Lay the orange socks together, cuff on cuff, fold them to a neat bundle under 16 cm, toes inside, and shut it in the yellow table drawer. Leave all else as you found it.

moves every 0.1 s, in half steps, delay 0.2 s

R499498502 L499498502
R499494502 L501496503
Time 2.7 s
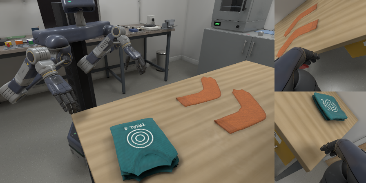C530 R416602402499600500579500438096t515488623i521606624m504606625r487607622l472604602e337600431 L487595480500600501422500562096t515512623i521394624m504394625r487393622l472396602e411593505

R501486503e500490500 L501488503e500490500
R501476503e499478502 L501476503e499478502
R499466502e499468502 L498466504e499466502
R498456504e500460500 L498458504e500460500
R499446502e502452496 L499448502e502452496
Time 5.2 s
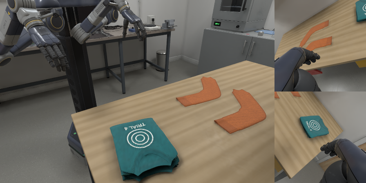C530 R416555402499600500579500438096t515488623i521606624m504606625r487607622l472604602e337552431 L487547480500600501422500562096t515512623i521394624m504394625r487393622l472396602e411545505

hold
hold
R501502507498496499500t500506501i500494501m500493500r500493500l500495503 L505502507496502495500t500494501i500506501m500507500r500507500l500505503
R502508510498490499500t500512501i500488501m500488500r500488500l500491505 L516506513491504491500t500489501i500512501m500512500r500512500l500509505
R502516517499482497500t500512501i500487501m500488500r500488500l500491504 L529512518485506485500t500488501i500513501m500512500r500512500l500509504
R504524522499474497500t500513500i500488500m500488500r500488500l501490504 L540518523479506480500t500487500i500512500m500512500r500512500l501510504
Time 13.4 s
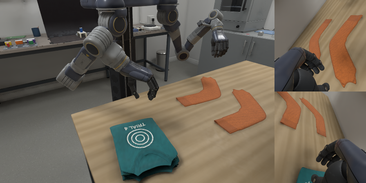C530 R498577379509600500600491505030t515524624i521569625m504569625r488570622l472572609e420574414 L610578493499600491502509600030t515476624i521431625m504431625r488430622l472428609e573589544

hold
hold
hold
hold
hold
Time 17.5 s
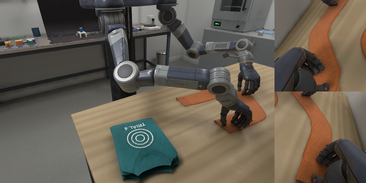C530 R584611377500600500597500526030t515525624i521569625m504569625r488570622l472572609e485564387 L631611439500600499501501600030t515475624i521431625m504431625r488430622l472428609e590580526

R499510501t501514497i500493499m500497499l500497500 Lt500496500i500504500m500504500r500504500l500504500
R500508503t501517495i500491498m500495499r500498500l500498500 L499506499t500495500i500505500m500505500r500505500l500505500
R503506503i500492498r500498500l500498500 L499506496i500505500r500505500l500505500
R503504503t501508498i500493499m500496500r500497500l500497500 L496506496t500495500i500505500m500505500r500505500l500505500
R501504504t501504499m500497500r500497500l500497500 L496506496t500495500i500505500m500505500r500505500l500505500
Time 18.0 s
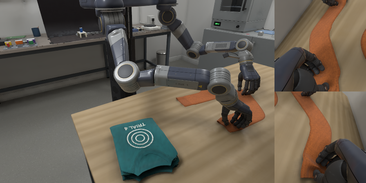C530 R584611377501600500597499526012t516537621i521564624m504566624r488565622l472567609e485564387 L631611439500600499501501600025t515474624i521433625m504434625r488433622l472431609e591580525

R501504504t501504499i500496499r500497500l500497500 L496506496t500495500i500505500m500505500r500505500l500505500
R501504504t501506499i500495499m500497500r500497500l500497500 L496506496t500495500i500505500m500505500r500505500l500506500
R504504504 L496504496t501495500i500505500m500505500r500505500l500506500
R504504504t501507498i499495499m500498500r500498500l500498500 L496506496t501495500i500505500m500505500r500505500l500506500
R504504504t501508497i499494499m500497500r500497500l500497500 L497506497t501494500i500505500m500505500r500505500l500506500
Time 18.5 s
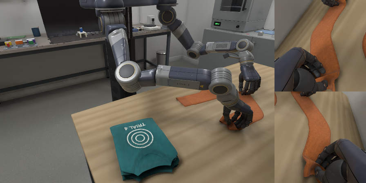C530 R586611378500600500597500526002t516542620i521558623m504560623r488560622l472562609e487564387 L630611437500600499501501600011t514467625i521442625m504441625r488441622l472440609e591579524

R504504504 L497506497t500494500i500505500m500505500r500505500l500506500
R504504504t501509497i500494498r500498500 L497506494t500494500i500505500m500505500r500506500l501506500
R504506504t501510497i500493498m500497500r500498500l500498500 L497506494t500493500i500506499m500505500r500506500l501505500
Lt500497499m500506500
Rt501511496r500498500 Lt501490497m500502499
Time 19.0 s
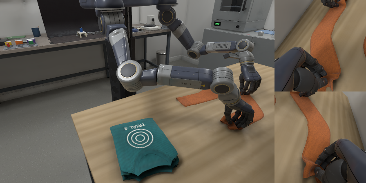C530 R587611378500600500597500526000t516542621i521557624m504557624r488557622l472559609e488563388 L630611436500600499501501600000t515463626i521448626m504448626r487449622l472449610e591579523

R500506503t501512495i500492497m500497499r500498500l501498500 Lt502482494i499509497m500504498
Lt502474490i499512495m501505496
R499504501 Lt503472490i499513495m501506497
R497496503 L497498500
R497484503 L496486501
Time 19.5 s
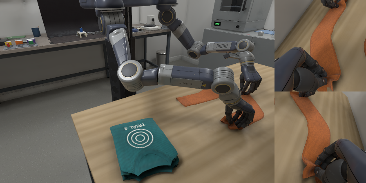C530 R588611379500600500597500526000t516542622i521556624m504555624r488554622l473556609e488563388 L630611435500600499501501600000t514461625i523450626m504450625r488453622l473451610e591579523

R496464504 L496466504
R491444511499500501500 L491444511500502500500m500507496
R481432527 L483432525
R471430542499502504500 L476432538500502500500
R463440556499502507500e479482484 L467440552500502500500
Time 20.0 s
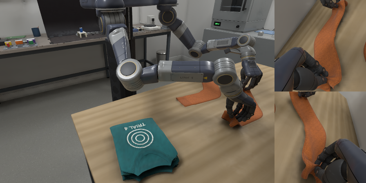C530 R586601381499600499597501526000t516542622i521557624m504555624r488554622l473556609e486561385 L629601438500600499502501600000t514460625i524451625m504449626r488453622l473451610e593577525

R457454567497502508500e478484486 L460452562501504501500
R451472576498504510500e479496493 L455472569501504501500
R447488580497504511500e482504498 L453490574501504501500
R445502581497504511500e484510501 L451504576501506501500
R445512579497504508500e484514504 L451512573
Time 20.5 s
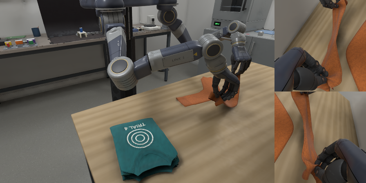C530 R574590400492600497597509523000t516542622i521557624m504555624r488554622l473555609e479559383 L618590455500600500504500600000t514459625i524451625m504449626r488453622l473451610e588581535

R447522566499502507500 L454522562501504501500
R451530553499500504500 L457528550e439532523
R453536540 L459532541e438530516
R456536532 L460532534
R464536526 L467534527
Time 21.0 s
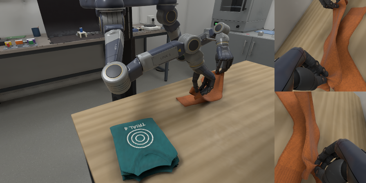C530 R561596415487599495597514521000t516542622i521557624m504555624r488554622l473555609e474563384 L607595469500600500507500600000t514459625i524451625m504449626r488453622l473451610e574589541

R476536521 L476534521
R487536515 L483534514
R496534510 L489532508
R499524507 L494524506
R499514504 L497514503
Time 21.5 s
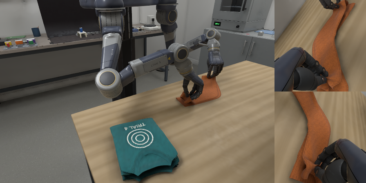C530 R554607421487599495597514521000t516542622i521557624m504555624r488554622l473555609e466572389 L600606475499600500507500600000t514459625i524451625m504449626r488453622l473451610e556597540

R500506503 L499506501
R499502501
R499500501
hold
Rt501511496i499492498
R499498501t501504498i499498499m500503500r500505500l499505500
Rt500488502i500509501m500512502r500512500l499510501
Rt499478503i500516501m500514502r500516500l498518500
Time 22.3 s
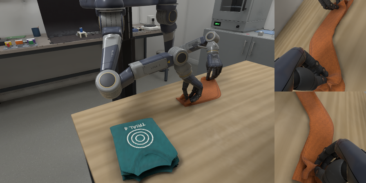C530 R554609422487599495597514521000t516543622i521557625m504555624r488554622l473556609e466573390 L600608475499600500507500600000t514459625i524451625m504449626r488453622l473451610e554597539

Rt499476503i500517501m500515501l500512500
Rt499485501i500510500r500510500l501509499
Rt500494500r500506500l501506499
Rt500499500
hold
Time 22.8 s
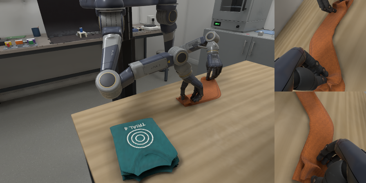C530 R554609422487599495597514521039t515519624i521574625m504573625r488572622l472573609e466573390 L600608475499600500507500600000t514459625i524451625m504449626r488453622l473451610e554597539

hold
R499498501
R499496501
R499492501 L497498500
R499484501 L494492497
R499472501e510484487 L490480493500504500500
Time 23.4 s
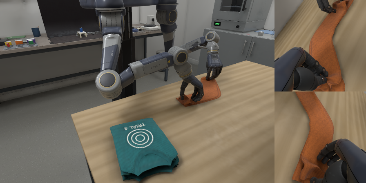C530 R554608422487599495597514521040t515519625i521574625m504574625r488574622l472577609e466572390 L600608475499600500507500600000t514459625i524451625m504449626r488453622l473451610e554597539

R497460500e514478483 L483464480501510499500
R496452499e514476483 L475450469503514497500
R487450493 L465440456504520496500
R475450483 L458436449506528494500
R455452466 L454440444506532494500
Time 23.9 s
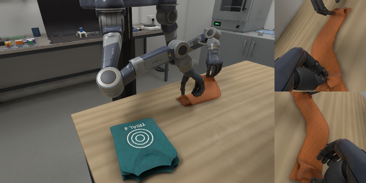C530 R554600422487599495597514521040t515519625i521574625m504574625r488574622l472577609e468568387 L597601471500600502514498599000t514459625i524451625m504449626r488453622l473451610e562595540

R440454453 L454448444506532494500
R428456447 L455464446506532494500
R424458443500502500500e422484503 L458478449506532494500e559458451
R423464441500504497500e414490515 L460492450506534494500
R420472441501504493500 L461504451507534493500
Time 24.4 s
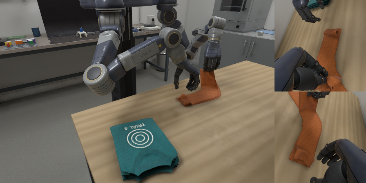C530 R540586410487599495597514521040t515519625i521574625m504574625r488574622l472577609e452564385 L585586455508599507544490589000t514459625i524451625m504449626r488453622l473451610e589581529

R419484440504508490500 L461516451507534493500
R417492438504510487500 L460524450504532493500
R416494437503512486500 L457536447504532493500
R416496437503512486500e433522571 L457546447506532494500
R420496441503512486500 L460552450504528496500
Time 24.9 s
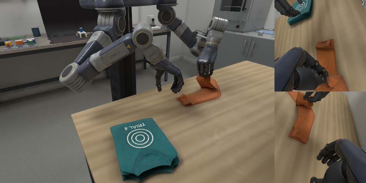C530 R518581393496600498599504514040t515519625i521574625m504574625r488574622l472577609e428570401 L574589441517598510568481571000t514459625i524451625m504448626r488453622l473451610e595575514

R427496445502510487500 L464552454504522496500
R445498461502508490500 L471546464503516497500
R465498476 L479536476500512497500
R483498491500502497500 L489524489
L494514494
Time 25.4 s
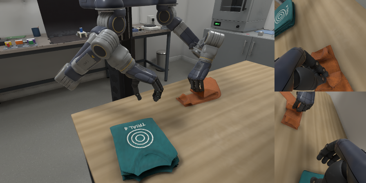C530 R500581379508600501600492504040t515519625i521574625m504574625r488574622l472577609e419574414 L565603428523597511581475553000t514458625i524451625m504448626r488453622l473451610e592574503

hold
L499502501
hold
L500498503500502500500
hold
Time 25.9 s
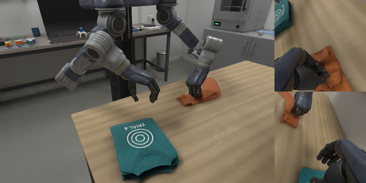C530 R499580378509600500599491504040t515519625i521574625m504574625r488574622l472577609e419574415 L564606426524597510582475552000t514458625i524451625m504448626r488453622l473451610e591575502

hold
L500500503
hold
hold
L501500504
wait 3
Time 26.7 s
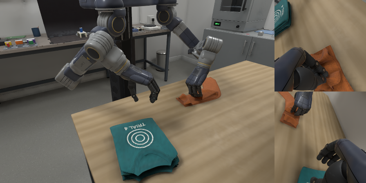C530 R499580378509600500600491504040t515519625i521574625m504574625r488574622l472577609e419574415 L564606427524597510582475551000t514458625i524451625m504448626r488453622l473451610e591575502

hold
Lt503480492i496509496m500506497r500498500l499498500
L500498503t502495497i497499499m500496499r500492500l497489501
Lt501511499i498486500m500485500r499482501l499482501
Lt502518499i500482500m501487499r500481500l500480500
Lt502520500i498481500m501486500
Lt501511500i499490500m500493500r501493499l501494499
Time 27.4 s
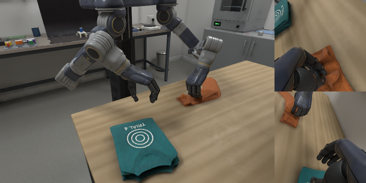C530 R499580378509600500600491504040t515519625i521574625m504574625r488574622l472577609e419574415 L564606427524597510582475551005t514462624i522444625m504440626r487441622l471438611e591575502

Lt500503500m500497500l501497499
Li500501500
L499498501
L499494501
L500488503
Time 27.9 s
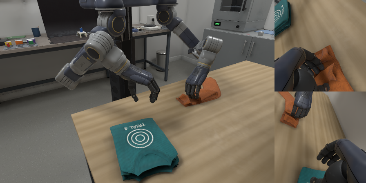C530 R499580378509600500600491504040t515519625i521574625m504574625r488574622l472577609e419574415 L564606427524597510582475551031t515476624i521430625m504430625r488430621l472428609e591575502

L500480503
L501470504500498500500
L506460509499496501500e514484497
L515458524499492501500e515490516
L528462543497484503500e512502538
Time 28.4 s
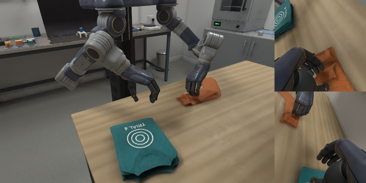C530 R499580378509600500600491504040t515519625i521574625m504574625r488574622l472577609e419574415 L564600427524597510582475552030t515476624i521431626m504431625r488430621l472428609e592573501

L540468558496476504500
R500498503 L552474570494470506500
L552484573493468507500
L549492570491468506500
L545498563494468506500
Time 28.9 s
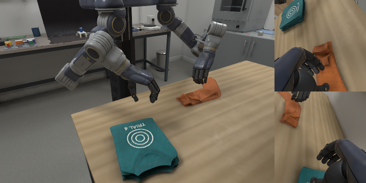C530 R499580378509600500600491504040t515519625i521574625m504574625r488574622l472577609e419574415 L575591443517598509568482571030t515476624i521431626m504431625r488430621l472428609e593577518

L542502560494468506500
L542506557494466506500e460528559
L542506557494466506500e456526555
L540506558494468506500e451526545
L540506558494468506500e447526538
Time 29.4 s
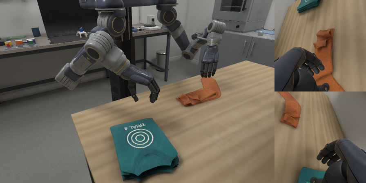C530 R499580378509600500600491504040t515519625i521574625m504574625r488574622l472577609e419574415 L586592457510599507546490588030t515476624i521431626m504431625r488430621l472428609e585584533

L540508558494468506500e446524531
L540512558494468506500e443522525
L540522558494472506500e442522518
L540530558496476504500
L535532550497480503500
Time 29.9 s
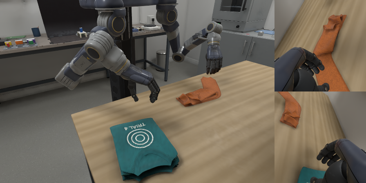C530 R499580378509600500600491504040t515519625i521574625m504574625r488574622l472577609e419574415 L598596474502600502515498599030t515476624i521431626m504431625r488430621l472428609e566592543

L524526536499486501500
L513516519
L506506509500498500500
hold
hold
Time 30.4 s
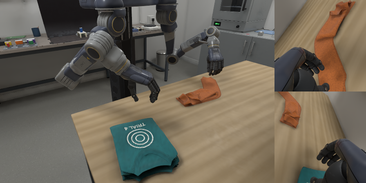C530 R499580378509600500600491504040t515519625i521574625m504574625r488574622l472577609e419574415 L603602482500600500505500600030t515476624i521431626m504431625r488430621l472428609e558595543

hold
hold
hold
L497498500
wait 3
L500516500
L501532499500502500500
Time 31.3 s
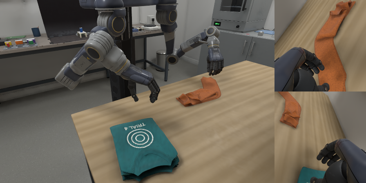C530 R499580378509600500600491504040t515519625i521574625m504574625r488574622l472577609e419574415 L603601482500600500505500600030t515476624i521431626m504431625r488430621l472428609e558595543

L501538499
L500538497
L500530500
L499518501
L499508501
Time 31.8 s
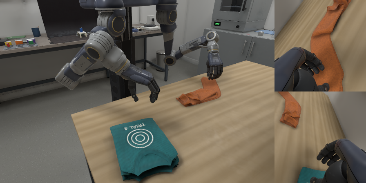C530 R499580378509600500600491504040t515519625i521574625m504574625r488574622l472577609e419574415 L603610481500600500506500600030t515476624i521431626m504431625r488430621l472428609e552598540

L500504503
hold
Lt500500501
Lt500497500i500504500m500503500r500504500l500504500
L500504500t500496500i500505500m500504500l500505500
L499504499t500495500i500505500m500504500r500505500l500505500
L497504497i500506500m500504500r500505500l500505500
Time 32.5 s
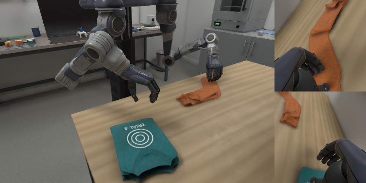C530 R499580378509600500600491504040t515519625i521574625m504574625r488574622l472577609e419574415 L603611481500600500505500600028t515475624i521432626m504432625r488432621l472430609e551598539

L497504497t500496500i500506500m500504500r500505500l500505500
L499504496t500496500i500506500m500504500r500505500l500505500
L499504496t500495500i500506500m500504500r500505500l500505500
L497504497t500495500i500506500m500504500r500505500l500505500
L497504497t500495500i500506500m500504501r500505500l500505500
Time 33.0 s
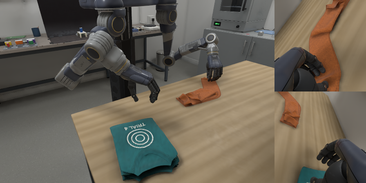C530 R499580378509600500600491504040t515519625i521574625m504574625r488574622l472577609e419574415 L603611480500600500505500600017t515470624i521439626m504438625r488439622l472437609e551598539

L497504497t500495500i500506500m500504501r500505500l500505500
L499504496t500495500i500506499m500505500r500505500l500505500
L499506496t500495500i500506499m500505500r500505500l500505500
L497504497t500494500i500505499m500505500r500505500l501505500
L497504497t500498499m500505500r500505500l501505500
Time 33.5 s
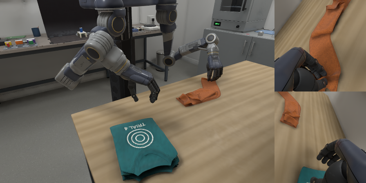C530 R499580378509600500600491504040t515519625i521574625m504574625r488574622l472577609e419574415 L603611478500600500505500600002t515464625i521448626m504445625r488447622l472445609e552598539

L499506499t501498499m500506500
Lt501490498i499504499m500502499
Lt502482495i499507497m500502498
Lt503474491i499510496m500503497
Lt503473490i499512495m501505497
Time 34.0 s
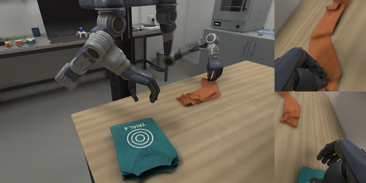C530 R499580378509600500600491504040t515519625i521574625m504574625r488574622l472577609e419574415 L603611477500600500505500600000t514465626i521451625m504450626r488453622l473451609e552598539

hold
hold
Lm500506497
hold
hold
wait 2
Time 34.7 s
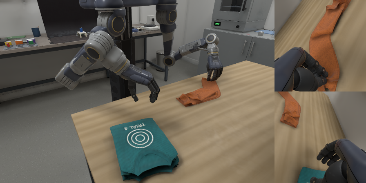C530 R499580378509600500600491504040t515519625i521574625m504574625r488574622l472577609e419574415 L603611477500600500505500600000t514461625i524452625m504449625r488453622l473451609e552598539

L499494499
L494484494500502500500
L489466489501506499500
L482450481501508499500
L475438471503514497500
L468434461503520497500
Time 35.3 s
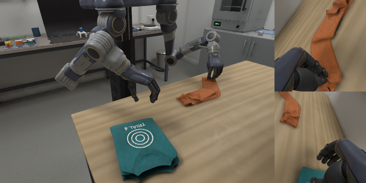C530 R499580378509600500600491504040t515519625i521574625m504574625r488574622l472577609e419574415 L600605474501600501509499600000t513460625i524452625m504449625r488453622l473451609e558596541

L462434453504526496500
L458436449506528494500
L457446447506530494500
L455458449507532496500
L457474450507532496500e561458454
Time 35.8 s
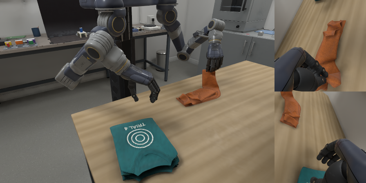C530 R499580378509600500600491504040t515519625i521574625m504574625r488574622l472577609e419574415 L591588461506600506532493594000t513459625i524452625m504448625r488453622l473451609e582585536

L460488450506532494500
L461500451506532494500
L460508453506532494500
L460518453506532494500
L458528451506532494500
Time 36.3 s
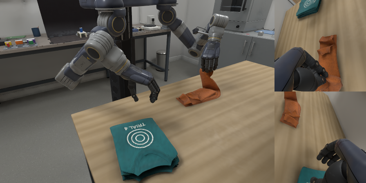C530 R499580378509600500600491504040t515519625i521574625m504574625r488574622l472577609e419574415 L580585447514599510559484579000t513459625i524452625m503448626r488453622l473451609e594576522

L458540449506532494500
L457550447504530496500
L458552451504526496500
L464550457504520496500
L473544467500514497500e493498470
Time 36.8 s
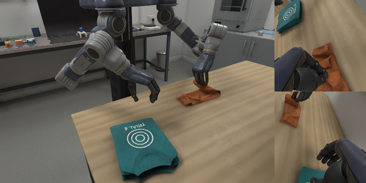C530 R499580378509600500600491504040t515519625i521574625m504574625r488574622l472577609e419574415 L569596433521597511578476558000t513458624i524452625m503448626r488453622l473451609e594573507

L479536479499510499500
L489522489500506500500
L494512494
L497506497
L499502501
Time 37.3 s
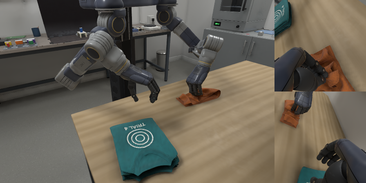C530 R499580378509600500600491504040t515519625i521574625m504574625r488574622l472577609e419574415 L564604427524597511582474551000t513458624i524452625m503448626r488453622l473451609e593573502

hold
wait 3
L501498504
hold
hold
hold
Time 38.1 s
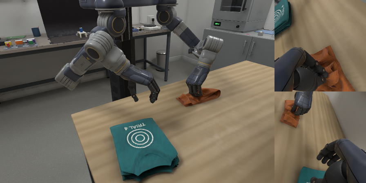C530 R499580378509600500600491504040t515519625i521574625m504574625r488574622l472577609e419574415 L564605427524597510582474551000t513458624i524452625m503448626r488453622l473451609e592574502

Lt504483493i496507497m501504498r499497501l499497501
Lt502501499i498494501m500491500r498485502l497485502
L500498503t502523501i499474502m500478501r498467502l498472501
Lt503531501i500472501m500474500r500467500l500473500
Lt502529500i499476499m501481499r501479498
Lt501514499i499486498m501489499l502490498
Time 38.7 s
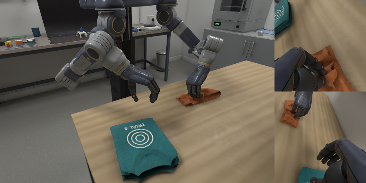C530 R499580378509600500600491504040t515519625i521574625m504574625r488574622l472577609e419574415 L564605427524597510582474551018t514468625i522438627m503434626r486431624l470431611e592574502

Lt500504499l501494499
Li500497500m500498500l501496499
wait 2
L499498501
L499496501
L500488503
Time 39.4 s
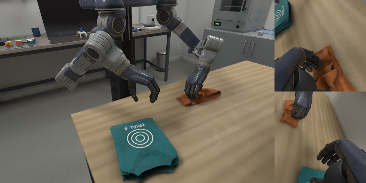C530 R499580378509600500600491504040t515519625i521574625m504574625r488574622l472577609e419574415 L564605427524597510582475551056t515489624i521418626m504418625r487417622l472416609e592574502

L500478503
L503468503
L507460507
L521456516
L542460526499500501500
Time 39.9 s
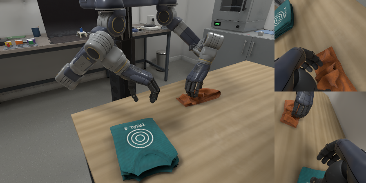C530 R499580378509600500600491504040t515519625i521574625m504574625r488574622l472577609e419574415 L564601427524597510582475551056t515489624i521418626m504418625r487417622l472416609e593572501

L560472533496500507500
L570490540493500515500
L573508543491500523500e502516562
L570518540490500524500
L558518533490500521500
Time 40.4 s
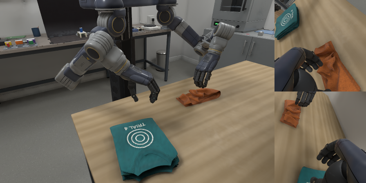C530 R499580378509600500600491504040t515519625i521574625m504574625r488574622l472577609e419574415 L576592433518598507583481552056t515489624i521418626m504418625r487417622l472416609e596571508

L538514524493500515500
L521508513496500510500
hold
hold
hold
